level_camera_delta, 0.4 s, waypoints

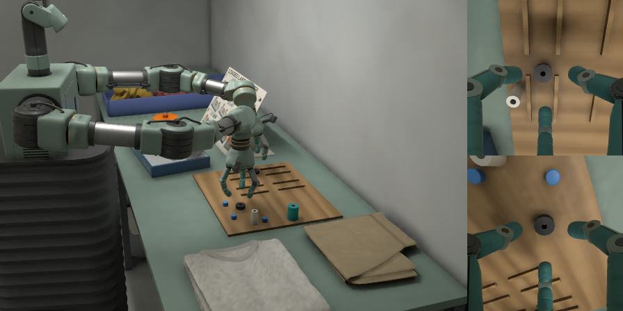R 23 790 1556, 0 100 0, -78 0 63, 58, tips 0 -37 147, 32 18 146, -32 19 146. L 81 778 1817, 18 98 6, 74 -10 -67, 59, tips 0 38 146, 32 -18 146, -32 -19 146. Base. Camera 866, 0 40 92, 100 0 0

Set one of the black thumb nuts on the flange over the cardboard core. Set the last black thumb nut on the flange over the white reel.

R501543499500500500486t500508500i494497500m506497500 L502551503494491507488t500493501i496502500m505503500 B500500500
